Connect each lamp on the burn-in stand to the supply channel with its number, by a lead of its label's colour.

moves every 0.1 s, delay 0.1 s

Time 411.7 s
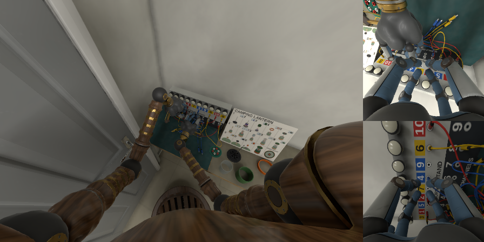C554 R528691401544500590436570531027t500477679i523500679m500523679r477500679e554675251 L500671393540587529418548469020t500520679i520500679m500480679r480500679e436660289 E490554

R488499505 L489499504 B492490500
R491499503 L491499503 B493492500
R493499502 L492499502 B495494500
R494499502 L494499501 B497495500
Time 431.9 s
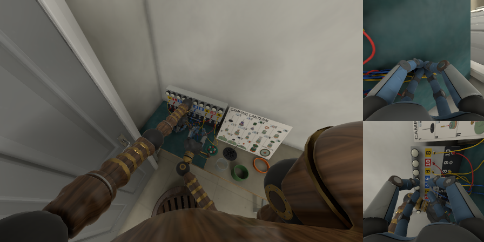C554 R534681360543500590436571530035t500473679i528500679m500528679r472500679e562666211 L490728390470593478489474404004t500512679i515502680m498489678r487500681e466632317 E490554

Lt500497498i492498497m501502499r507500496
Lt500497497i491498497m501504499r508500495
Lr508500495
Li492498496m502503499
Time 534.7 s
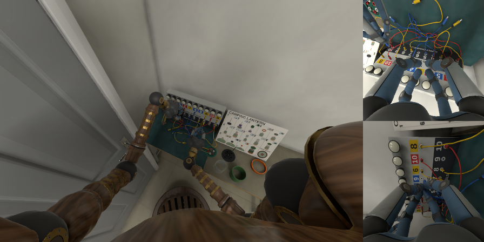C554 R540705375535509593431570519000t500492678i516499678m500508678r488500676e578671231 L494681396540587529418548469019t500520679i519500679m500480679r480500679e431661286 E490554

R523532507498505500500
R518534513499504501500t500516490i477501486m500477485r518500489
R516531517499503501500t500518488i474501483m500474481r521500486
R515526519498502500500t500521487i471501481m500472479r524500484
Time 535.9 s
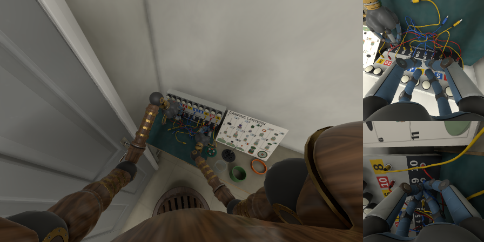C554 R558728393543512589432570523000t500492678i516499678m500508678r488500676e569674245 L494681396540587530418548469019t500520679i519500679m500480679r480500679e431661286 E490554

hold
Rt500516489i477501485m500477484r519500488
R501498500500496500500t500523484i467501477m500468475r528500480
R502497501500490500500t500524482i466501475m500466473r529500478
R504496503500490499500t500525482i465501474m500465472r530500477
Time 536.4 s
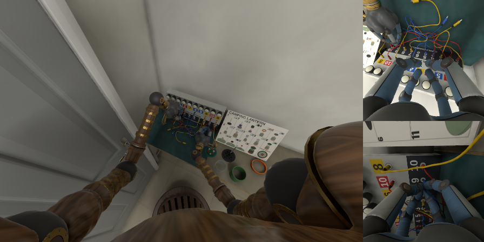C554 R558728393541513590432570521000t500492678i516499678m500507678r488500676e569674244 L494681396540587530418548469019t500520679i519500679m500480679r480500679e431661286 E490554

R504497505500493500500t500526481i463501472m500463469r532500475
R504500505501496500500t500524483i466501476m500466473r529500479
R504502505i465501475m500465472r530500478
R504502506t500528479i461501470m500461467r534500473
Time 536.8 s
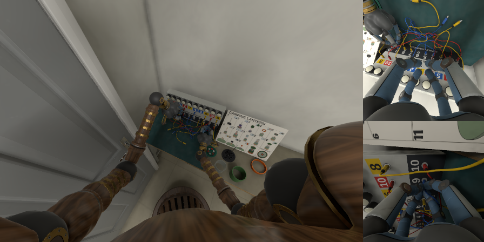C554 R559728395531512594430570514000t500492678i515499678m500507678r488500676e572674241 L494681396540587530418548469019t500520679i519500679m500480679r480500679e431661286 E490554

R506501508500500500500t500531476i457501464m500457461r538500468
R507500509t500532474i455500461m500455458r540500465
R508498511t500532474
R507498508
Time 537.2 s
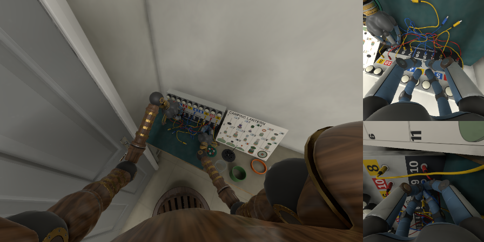C554 R561728397530512595430570513000t500493678i515500678m500507678r489500676e572674243 L494681396540587530418549469019t500520679i519500679m500480679r480500679e431661287 E490554

Ri455500462
R507499508
hold
hold
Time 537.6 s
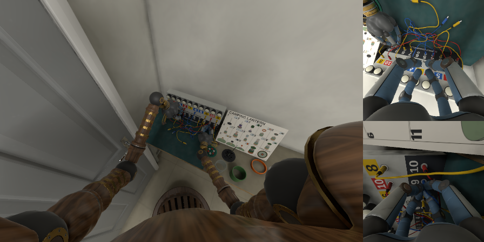C554 R561728398530513595430570513000t500493678i515500678m500507678r489500676e572674243 L494681397540587530418549469019t500520679i519500679m500480679r480500679e431661287 E490554

R505499505
R501499500
R500499499
R500499499
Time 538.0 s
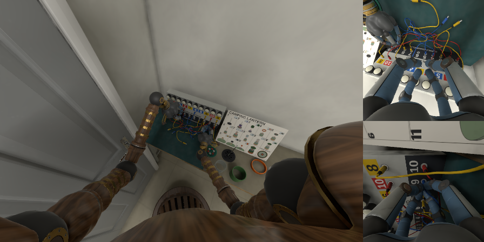C554 R560728397530512594430570513000t500493678i515499678m500507678r489500676e572674243 L494681396540587530418549469019t500520679i519500679m500480679r480500679e431661286 E490554

R500499498t500526480i461501469m500462467r534500473
Rt500507492i481501487m500485487r514500490
Rt500489500i502501499m500509499r494500501
Rt500485501i507501501m500515501r489500503
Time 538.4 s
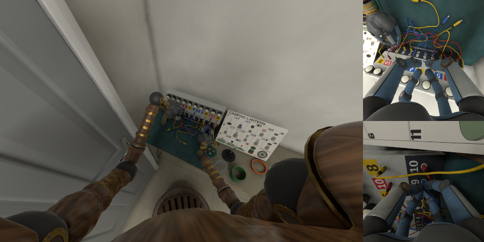C554 R560728396530512595430570513000t500491677i516500677m500508677r488500675e572674242 L494681396540587530418548469019t500520679i519500679m500480679r480500679e431661286 E490554

Rt500486502i509500502m500516502
Rt500493502i509500503m501514503
Rt500499501m501510502
Ri504500501
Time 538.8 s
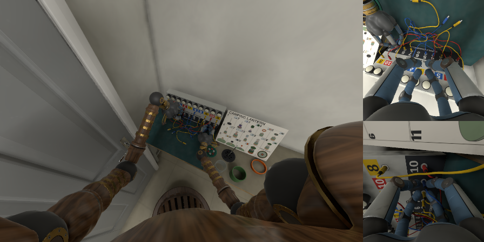C554 R560728396530512594430570513029t500476679i524500679m500525679r478500678e572674242 L494681396540587530418548469019t500520679i519500679m500480679r480500679e431661286 E490554

L500500498500502500500
Ri501499500m500501500 L501502496501504501500
R498498496m500499500 L502504493502507501500
R496497492i500499500 L503506490502511501500
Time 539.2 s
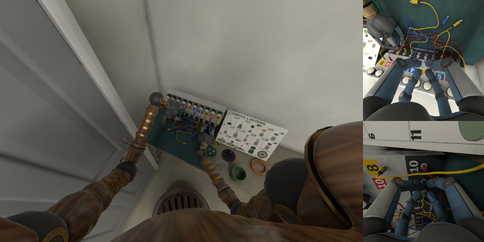C554 R560728396530512594430570513031t500477679i525500679m500528679r478500679e572674242 L495682395541587529417548473019t500520679i519500679m500480679r480500679e431661286 E490554

R493495485m500498500 L504508488502514501500
R490491480i499500500m500498500 L505510487502517502500
R490490480i498500499m500498500 L505510485503518502500
R493490484t500499500i499500500m500499500r498500500 L505510485503518502500
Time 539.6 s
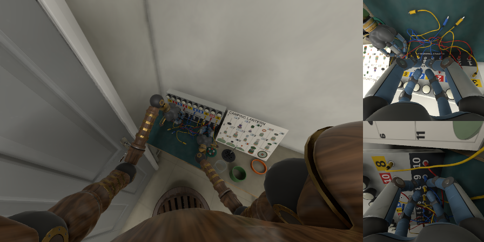C554 R557726389530513594430570513028t500477679i525500679m500525679r478500679e575673238 L497686390544587522412546494019t500520679i519500679m500480679r480500679e430662284 E490554

R494490488 L506511485503518502500
R494489489501501500500 L506511486503518502500
R491484486502502499500t500498500i501500500m500501500r498500501 L505510486503518502500
R489477480503503498500t500499500m499500500 L505510486503518502500
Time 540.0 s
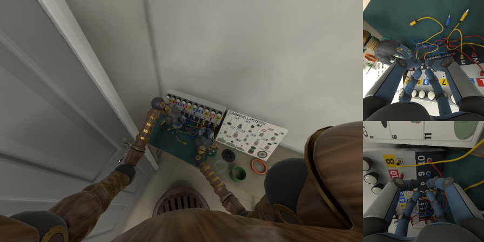C554 R554721384531512594430570514029t500476679i524500679m500525679r476500679e577672233 L500691384546588513412543521019t500520679i519500679m500480679r480500679e429663283 E490554

R485470474504505498500t500497500i503500500m500503500r497500500 L506511485503518502500
R482465470505506498500 L506510485503517502500
R481463468505505498500 L506510485502518502500
R482462467505505498500 L506510486502518502500
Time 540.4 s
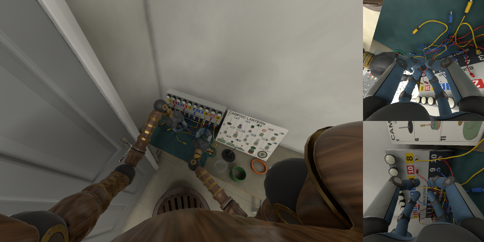C554 R547708372538506592433571523034t500473679i527500679m500527679r474500679e579670228 L503696377546589505421539547019t500520679i519500679m500480679r480500679e429663283 E490554

R483466470504504499500 L506510486503518502500
R485471474504503499500 L506510486503518502500
R489478479 L506510486503518502500
R492485485502501499500 L506511486503518502500
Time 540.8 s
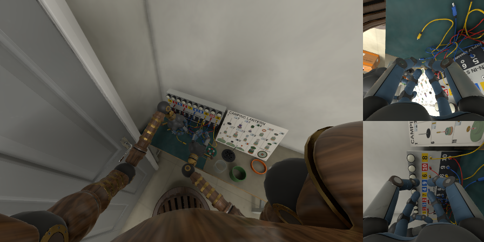C554 R541694360542501591436571529035t500473679i527500679m500528679r473500679e581669223 L506701371543590496436534569019t500520679i519500679m500480679r480500679e429662284 E490554

R496492492 L505513486503517502500
R498497497 L505516488503516502500
L504523490502515502500
L503529493502514502500
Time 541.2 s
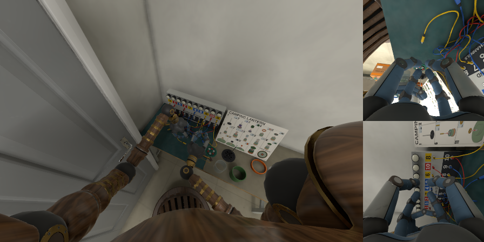C554 R539691357543500590436571530035t500473679i527500679m500528679r473500679e582668222 L508709366538592489455529584019t500520679i519500679m500480679r480500679e429662285 E490554

L502533495502512501500
R500499499 L501533497501510501500
L500527499501507501500
L499518499501504501500
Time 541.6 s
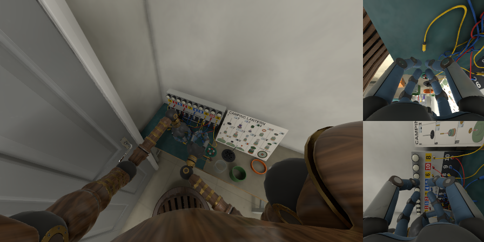C554 R539691357543500590436571530035t500473679i527500679m500528679r473500679e582668222 L509723364534593484470527592019t500520679i519500679m500480679r480500679e430661286 E490554

L499509499
hold
hold
L501503499500501500500
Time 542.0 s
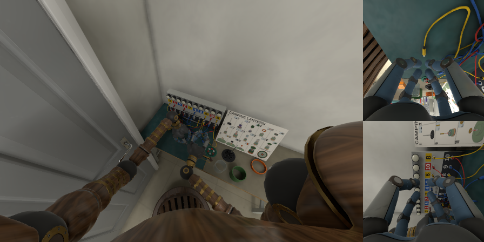C554 R539691357543500590436571530035t500473679i527500679m500528679r473500679e582668222 L508727364533593483472526592019t500520679i519500679m500480679r480500679e431661287 E490554

L502509499
L503516498501501500500
L504519498501501499500
L503518498
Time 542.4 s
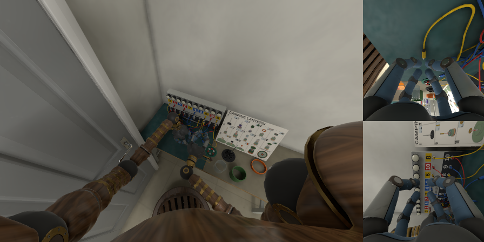C554 R539691357543500590436571530035t500473679i527500679m500528679r473500679e582668222 L510732364533593483474526593019t500520679i519500679m500480679r480500679e431661287 E490554

L502514498
L501509498
L500505499
hold
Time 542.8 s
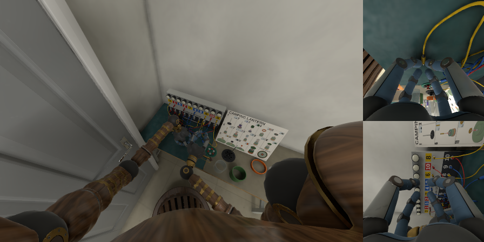C554 R539691357543500590436571530035t500473679i527500679m500528679r473500679e582668222 L511738363534593483474526593019t500520679i519500679m500480679r480500679e433661287 E490554

hold
Lt500497500i497500500m500503500r503500500
Lt500495500i495500500m500505500r506500500
L500500498500501500500t500494500i494500500m500505500
